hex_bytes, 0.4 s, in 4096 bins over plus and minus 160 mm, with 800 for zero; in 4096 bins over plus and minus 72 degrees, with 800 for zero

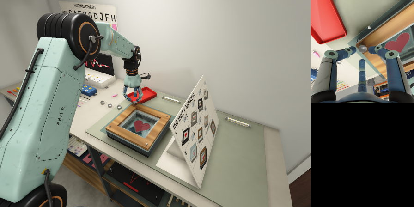R -106 482 676, 0 100 -1, -11 0 -99, 35, tips 0 -25 146, 22 13 146, -22 13 146. Base. Camera 1445, 2 61 79, 100 -3 0

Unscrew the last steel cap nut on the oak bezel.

80B80885980080B806C4C8008157FF7F57F37FF81D7F57FF800800800
